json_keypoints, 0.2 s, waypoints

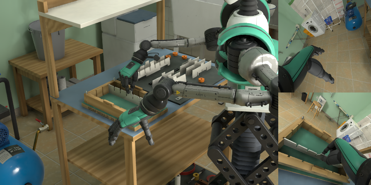R 515 -217 884, 4 6 -100, 59 80 7, 0, tips 15 38 125, 16 56 126, 6 45 65, -10 42 57, -22 41 52. L 336 449 1069, 0 0 -100, -100 0 0, 96, tips 15 12 123, 21 -106 124, 4 -106 125, -13 -107 122, -28 -104 102. Base. Camera 46 1548 1833, 21 -86 -47, -98 -22 -3
{"right": {"points": [510.5, -223.9, 1004.0, 508.9, -225.0, 883.6, 520.8, -208.9, 884.9], "thumb": [14.7, 38.1, 124.8], "index": [16.1, 55.9, 125.9], "middle": [6.5, 44.8, 64.8], "ring": [-10.1, 41.9, 57.2], "little": [-21.7, 41.2, 52.3]}, "left": {"points": [335.7, 449.3, 1189.0, 278.1, 449.1, 1068.8, 394.1, 449.2, 1069.2], "thumb": [15.1, 12.0, 123.1], "index": [21.1, -105.7, 124.2], "middle": [4.0, -106.2, 125.3], "ring": [-12.5, -106.9, 121.5], "little": [-28.1, -104.4, 102.2]}, "base": [0.0, 0.0, 0.000]}

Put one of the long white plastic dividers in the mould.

{"right": {"points": [510.0, -224.8, 1004.0, 507.4, -227.1, 883.4, 522.4, -206.8, 885.3], "thumb": [14.7, 32.0, 124.8], "index": [15.1, 61.4, 125.9], "middle": [6.5, 44.8, 66.3], "ring": [-10.5, 41.4, 57.8], "little": [-21.7, 41.2, 54.3]}, "left": {"points": [336.7, 449.1, 1188.4, 278.7, 449.0, 1068.4, 394.7, 449.1, 1068.3]}, "base": [0.0, 0.0, 0.001]}
